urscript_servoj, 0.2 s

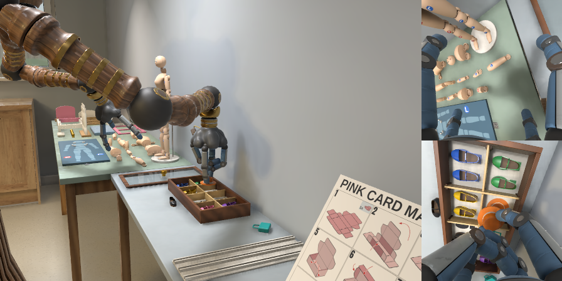R joints 20 53 -79 80 52 -93 87, 693 -1 82, -2 -1 -100, 86 -52 -1, 0, tips 0 35 114, 25 -1 185, 0 -8 139, -23 -1 184. L joints 107 69 -129 144 8 -81 165, 448 468 180, 52 35 -78, 45 -89 -10, 195, tips 0 110 179, 110 0 179, 0 -110 179, -110 0 179. Torso joints 461. Base. Camera 279 -1301 500, 30 93 -21, 95 -31 0
servoj([0.3435, 0.9228, -1.3818, 1.3981, 0.9047, -1.6299, 1.5194]) # right
rq_move(255) # right
set_thumb([0.000, 0.035, 0.114]) # right
set_index([0.025, -0.001, 0.185]) # right
set_middle([0.000, -0.008, 0.139]) # right
set_ring([-0.023, -0.001, 0.184]) # right
servoj([1.8687, 1.2039, -2.2574, 2.5167, 0.1315, -1.4205, 2.8816]) # left
rq_move(0) # left
set_thumb([0.000, 0.110, 0.179]) # left
set_index([0.110, 0.000, 0.179]) # left
set_middle([0.000, -0.110, 0.179]) # left
set_ring([-0.110, 0.000, 0.179]) # left
set_torso([0.461])
set_base([0.000, 0.000, 0.0000])

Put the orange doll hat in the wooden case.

servoj([0.3225, 0.9275, -1.3709, 1.3582, 0.9003, -1.5990, 1.4940]) # right
set_thumb([0.000, 0.034, 0.120]) # right
set_index([0.014, -0.001, 0.181]) # right
set_middle([0.000, -0.016, 0.128]) # right
set_ring([-0.013, -0.001, 0.179]) # right
servoj([1.8692, 1.2039, -2.2582, 2.5182, 0.1309, -1.4206, 2.8818]) # left
set_base([0.000, 0.000, 0.0003])
